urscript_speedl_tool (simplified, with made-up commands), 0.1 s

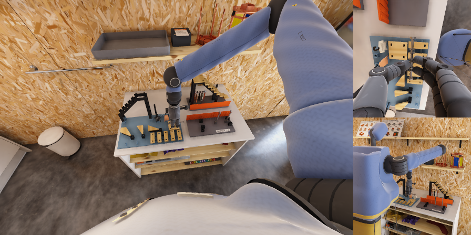R -18 677 489, -1 100 6, 13 7 -99, 6, tips 0 -15 176, 15 12 178, -15 13 178. Head -9 52. Camera 839, 0 79 62, 100 0 0

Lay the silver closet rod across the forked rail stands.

speedl(in_tool([0.236, -0.041, -0.034, 0.00, 0.00, 0.00]), a=5)
rq_move(255)
set_thumb([0.000, 0.000, 0.000])
set_index([0.000, 0.000, 0.000])
set_middle([0.000, 0.000, 0.000])
set_head([0.00, 0.00])
